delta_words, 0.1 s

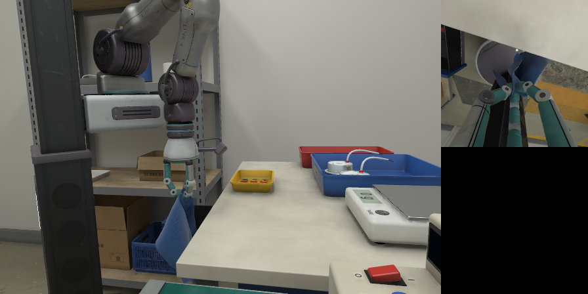R -88 192 623, 0 100 0, -41 0 -91, 0, tips 0 -5 123, 7 4 123, -5 3 122. Camera 987, 0 14 99, 100 3 0

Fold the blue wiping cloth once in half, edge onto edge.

R right 0 open 45t500529476i465481463m533482463
